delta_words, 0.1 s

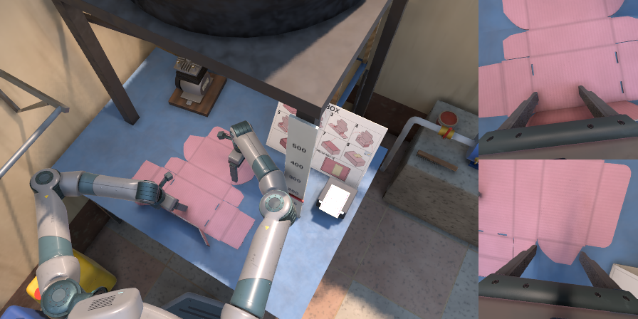R -88 1498 701, -5 100 -7, 51 9 85, 110. L -372 1529 573, 13 97 22, 86 0 -51, 104. Base. Camera 1548, -6 89 44, 100 7 0

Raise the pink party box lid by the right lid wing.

R right 8 down 25 away 17 tipaway 1 tipright 1 L left 1 down 16 near 1 tipaway 0 B500500500
